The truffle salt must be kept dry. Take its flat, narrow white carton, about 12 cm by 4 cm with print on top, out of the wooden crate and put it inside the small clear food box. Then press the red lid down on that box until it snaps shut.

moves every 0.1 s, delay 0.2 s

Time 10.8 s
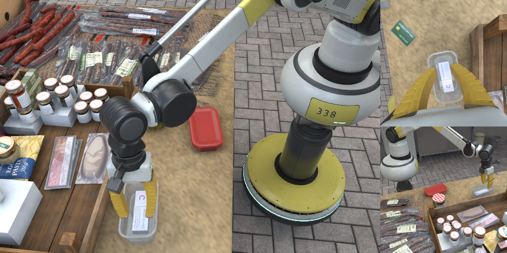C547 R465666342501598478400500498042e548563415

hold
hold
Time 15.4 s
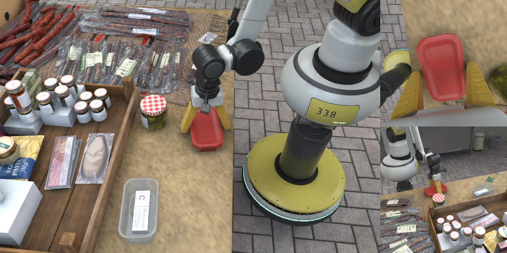C547 R508686424500600500401500490098e554538441

R500492499
R499482499
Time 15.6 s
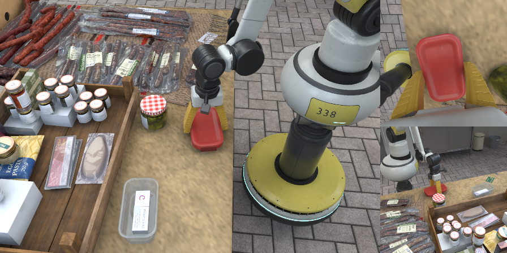C547 R508686424500600500401500490095e554538441

R499471499
R498463497
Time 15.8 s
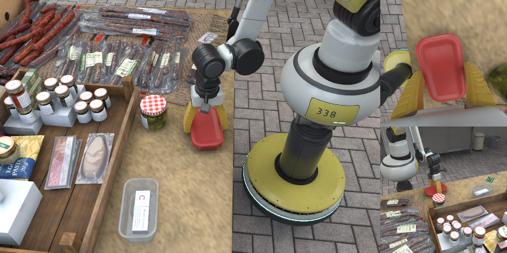C547 R507684424500600500401500490094e557535442

R496460492
R491462484499501500500
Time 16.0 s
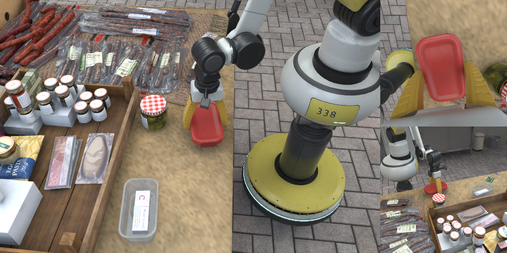C547 R507677424500600500401500490094e562530444

R484472472497501500500
R477485462496501501500
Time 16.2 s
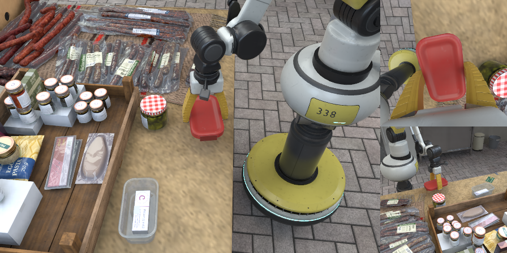C547 R506668422500600500401500490094e568526445

R473495456496501501500
R473499454496501500500
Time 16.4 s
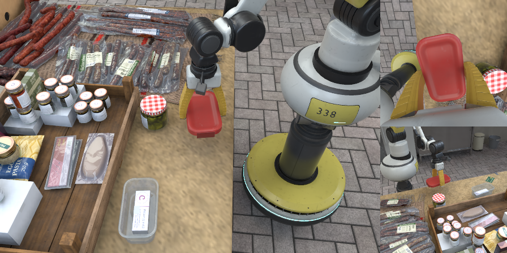C547 R502663415501600498400501491094e569526443

R473500453496501500500
R473500453495501500500
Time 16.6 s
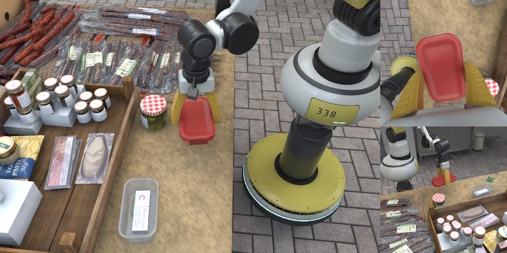C547 R497662405501600496400500492094e566529440

R473500453495501501500
R473501454495502501500
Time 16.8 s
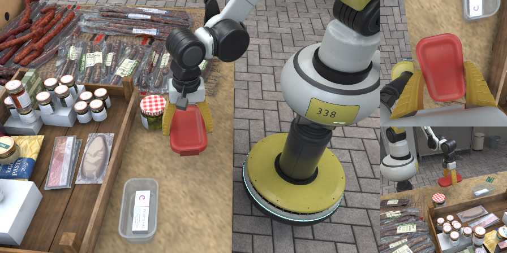C547 R491662396501600494400501492094e562533436

R473501453495502501500
R472500453495501500500
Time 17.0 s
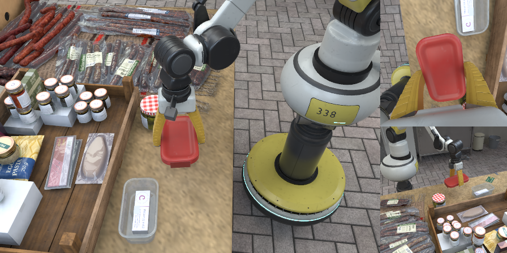C547 R486662386501600491400500493094e559537432

R472500453496501500500
R472501453496501501500
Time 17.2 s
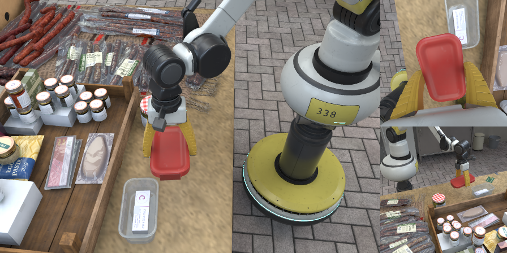C547 R480662376501599488400500494094e556542428

R474503456495501501500
R477505461496501501500
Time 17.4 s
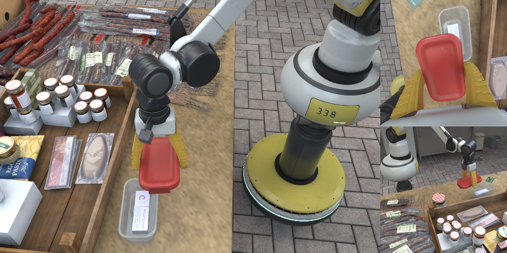C547 R474662366502599486400501495094e553548424

R483507472497501501500
R489508481
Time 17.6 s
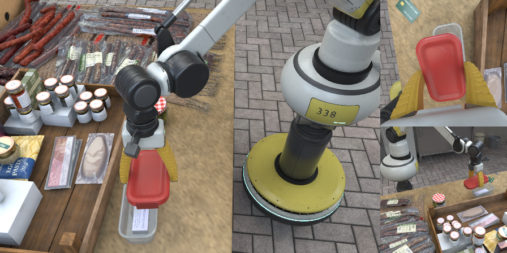C547 R469662357502599483400501495094e550554421

R495506491
hold
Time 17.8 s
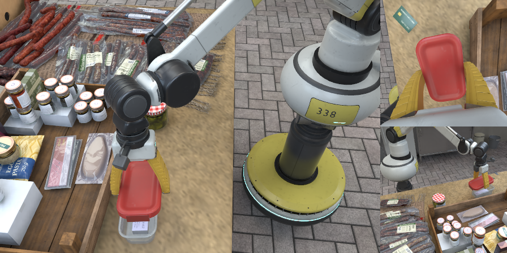C547 R466664352501598482400501496094e548558419

hold
hold
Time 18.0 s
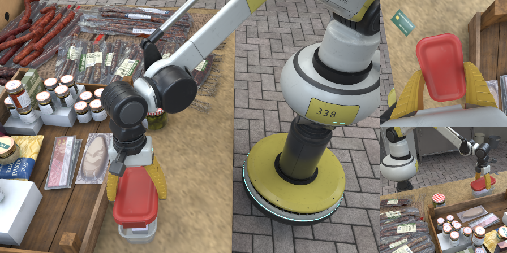C547 R465665350501598481400500496094e548559418

R500505500
R500510500
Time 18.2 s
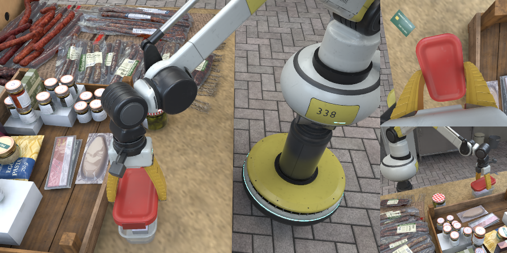C547 R465665350501598481400500496094e548559418

R499512500500500501500
R499511499
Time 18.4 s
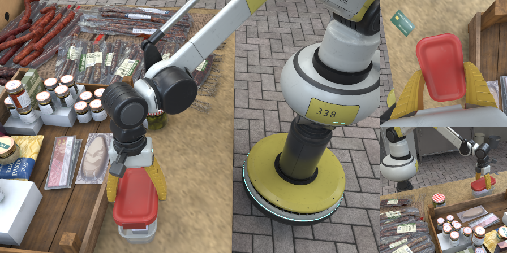C547 R465667350501598481400500496094e548560418

R500508497
R500505496
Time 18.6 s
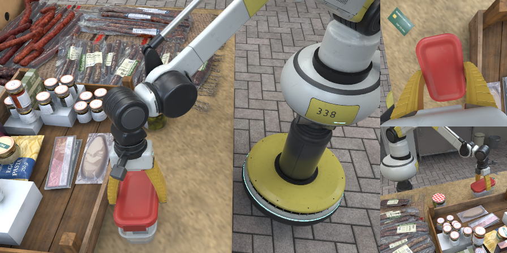C547 R465669350500598481400499496094e547561418

R500503498501500500500
R500504499503501500500
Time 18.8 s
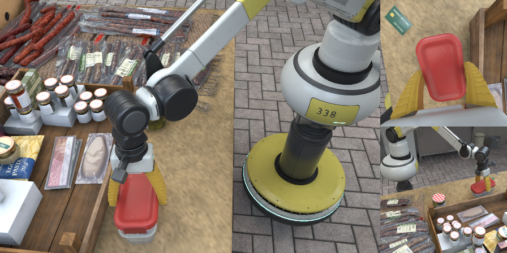C547 R465671349500598481400499496094e547562417

R500505499505501500500
R500506499507500500500
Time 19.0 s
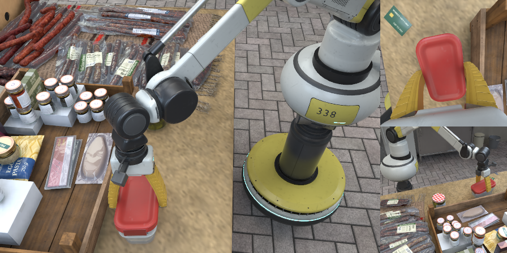C547 R465671349500598482400499496094e547563416

R500506499508500500500
R500506499508500501500
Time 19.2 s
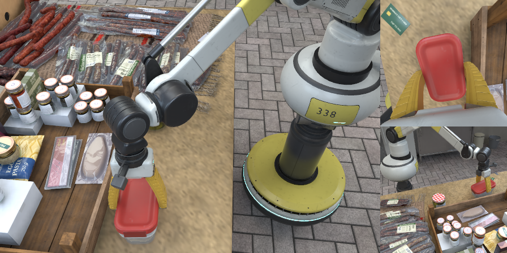C547 R465673349500599486400499497094e547565415

R500506500507500501500
R500505500506500500500
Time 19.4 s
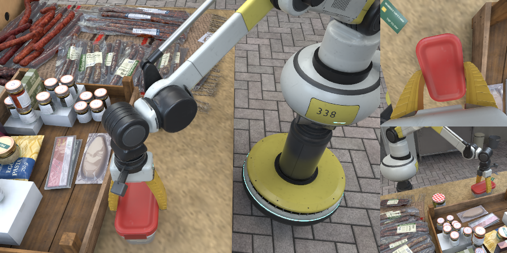C547 R465674349500600492400499497094e547568413

R500503500504500500500
hold
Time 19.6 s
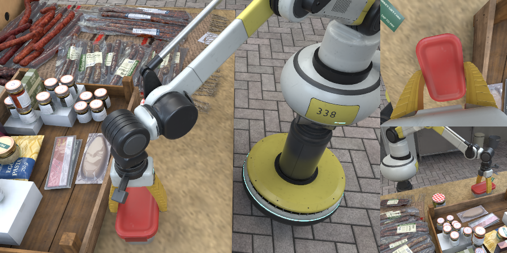C547 R465675349499600497400499497094e546571411

R501500500
hold
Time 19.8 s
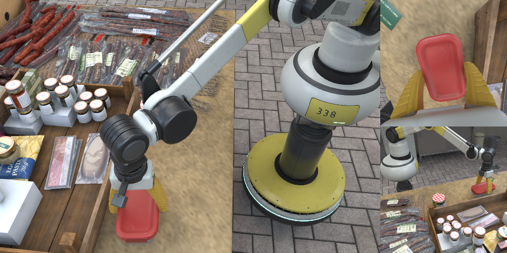C547 R465676349499600500400499497094e547571411

hold
hold
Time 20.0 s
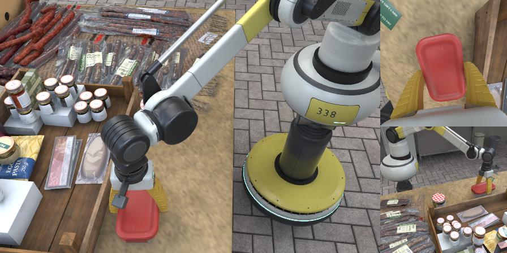C547 R465676349499600500400499497094e547571411

R500500500500500500510
hold
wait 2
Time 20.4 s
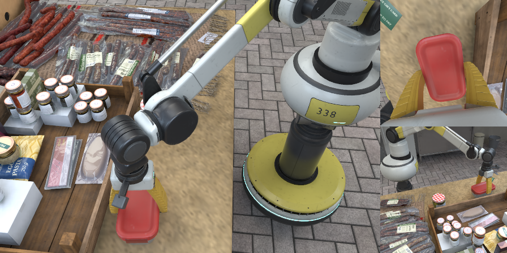C547 R465676348499600500400499497094e547571411

hold
hold
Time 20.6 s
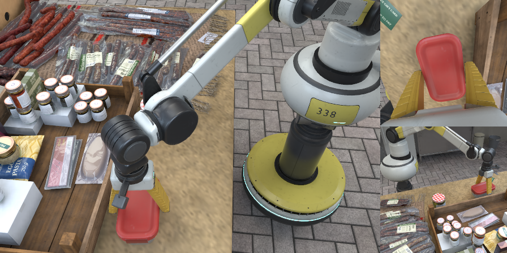C547 R465676349499600500400499497108e547571411

R500496500
R500488500500500499500
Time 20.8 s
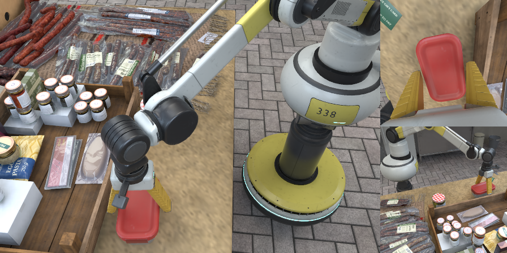C547 R465676349499600500400499497108e547571411

R500482500
R500482500
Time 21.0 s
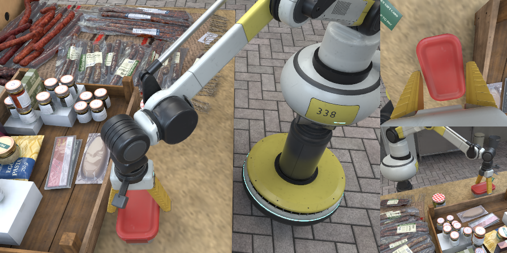C547 R465673348499600500400499497108e547570411

R500487500
R500494500
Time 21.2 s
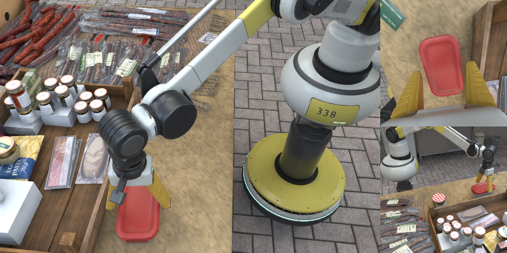C547 R465669348500600500400500497108e547568412

hold
hold
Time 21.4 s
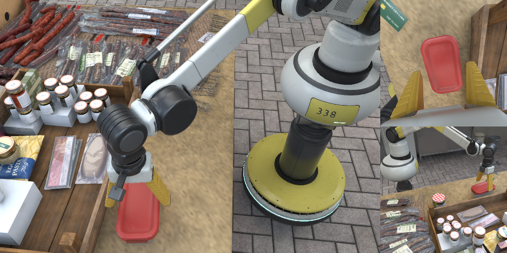C547 R465668348500600500400500497108e548567412

hold
R500500500501500500460
R500500500501500500460
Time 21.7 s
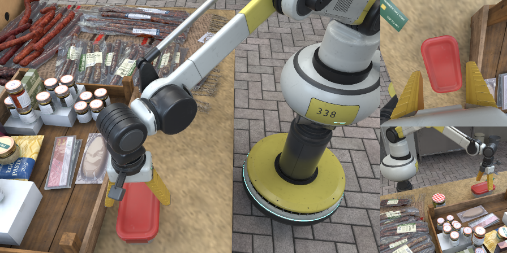C547 R465668349500600500400500497108e548567412

R500500500500500500460
R500500500
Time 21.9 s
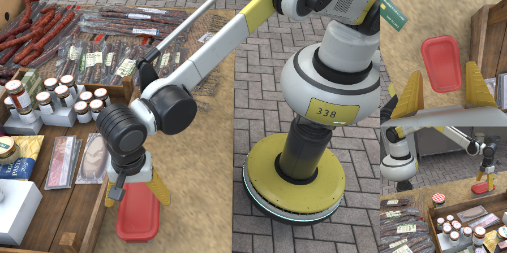C547 R465668348500600500400500497108e548568411

R500500500500500500460
R500500500500500500479
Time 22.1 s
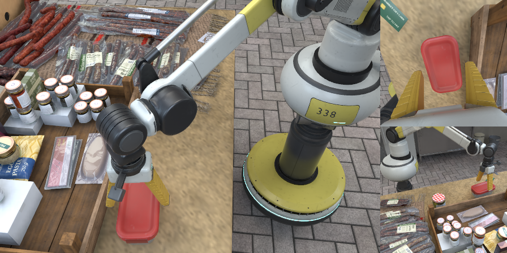C547 R465668349500600500400500497083e548567412

R500500500
hold
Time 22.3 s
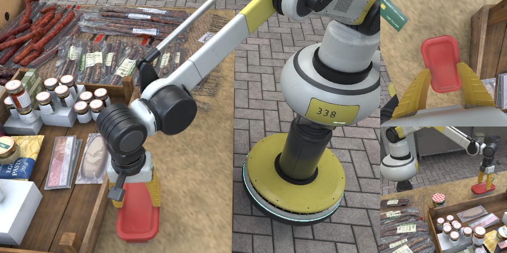C547 R465668348500600500400500497068e548567412

hold
hold
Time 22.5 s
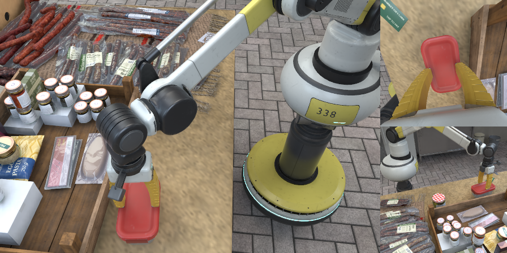C547 R465668348500600500400500497062e548567412

R500503500
R500508500
R500511500
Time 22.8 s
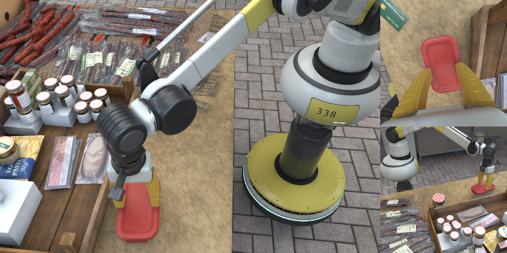C547 R465668349500600500400500497062e548568412

R500512500
R500516500500500500497
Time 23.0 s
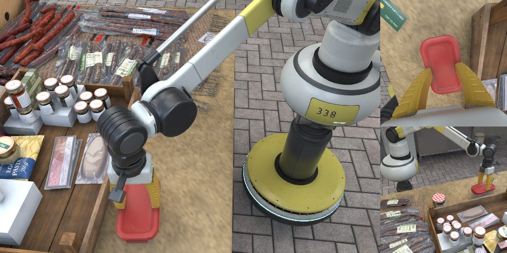C547 R465669349500600500400500497062e547568411

R500520500
R500521499
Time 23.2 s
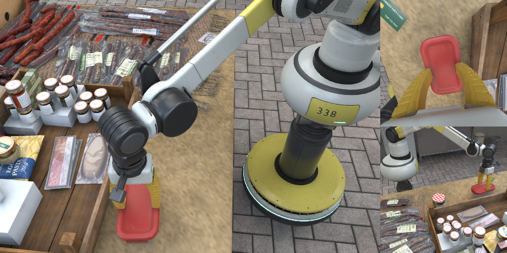C547 R465670349499600500400499497063e547569411

R500520499
R499514499
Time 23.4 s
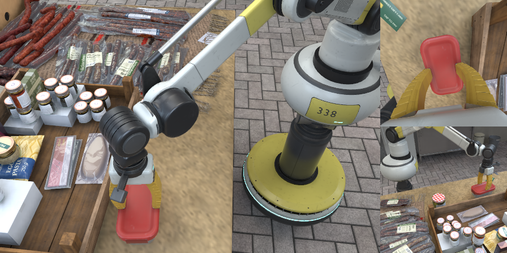C547 R465670349498600500400498497064e547569411

R499505499
R499501499
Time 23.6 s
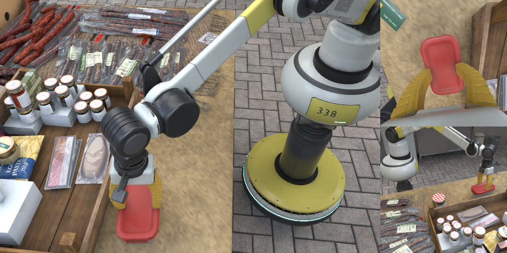C547 R465670349498600500400498497063e548568411

R500501499
hold
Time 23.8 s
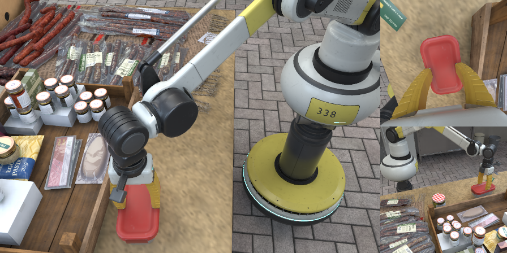C547 R465670349499600500400499497061e548568411

hold
R500502500
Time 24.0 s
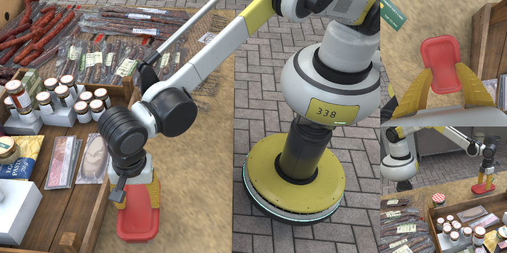C547 R465669349500600500400500497061e548568411

hold
hold
R500495500500500500540
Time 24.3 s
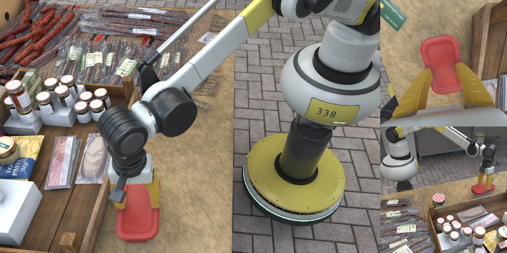C547 R465670349500600500400500497061e547568411

R500487500500500500540
R500476500500500500540
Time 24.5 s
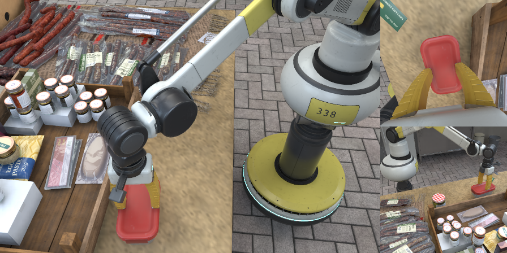C547 R465669348500600500400500497060e548568412

R500467500500500500540
R500464500500500500535
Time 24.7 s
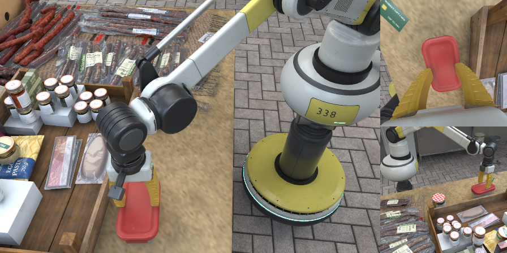C547 R465664348500600500400500497075e548566412

R500466500
R500475500
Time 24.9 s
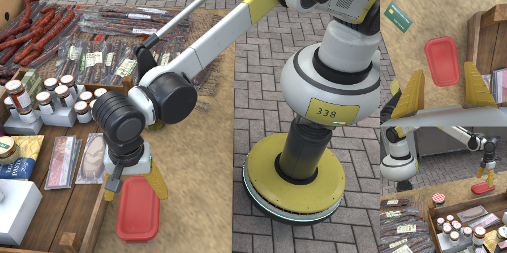C547 R465656348500600500400500497100e550562413

R500482500
R500491500
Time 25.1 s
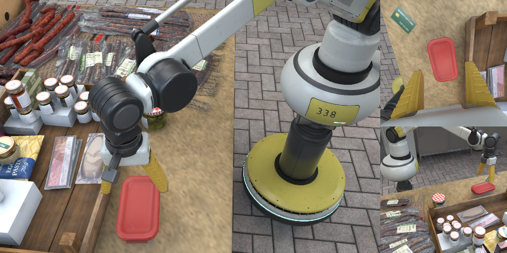C547 R465650348500600500400500497110e551560414

hold
hold
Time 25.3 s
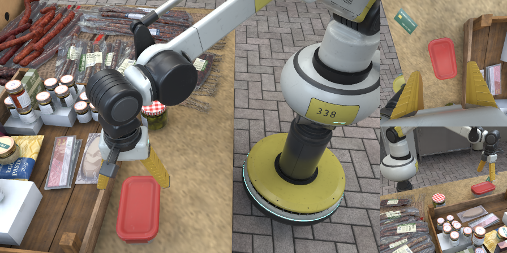C547 R465648349500600500400500497111e551559414

hold
hold
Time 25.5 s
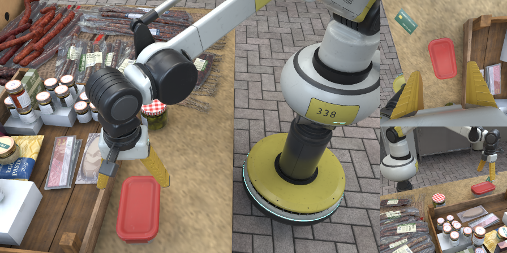C547 R465648348500600500400500497111e551559414

hold
hold
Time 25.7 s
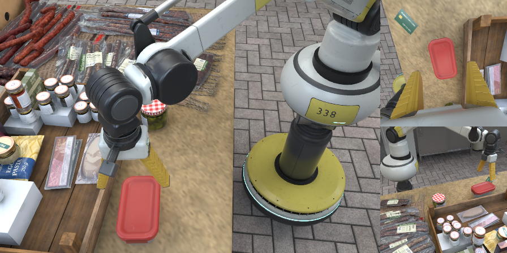C547 R465648348500600500400500497111e551559414

hold
hold
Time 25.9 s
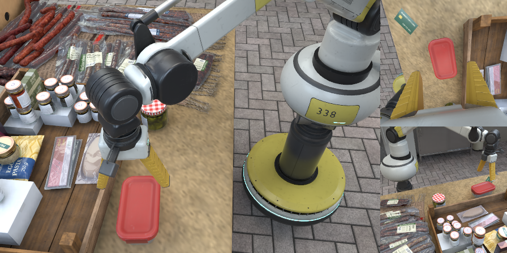C547 R465648348500600500400500497111e551559414

hold
hold
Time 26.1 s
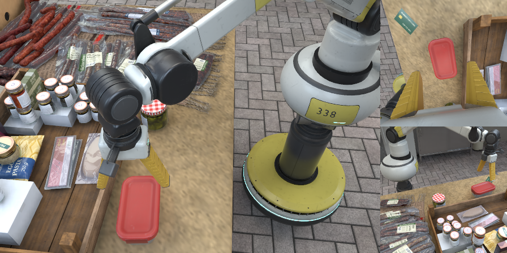C547 R465648348500600500400500497111e551559414

done
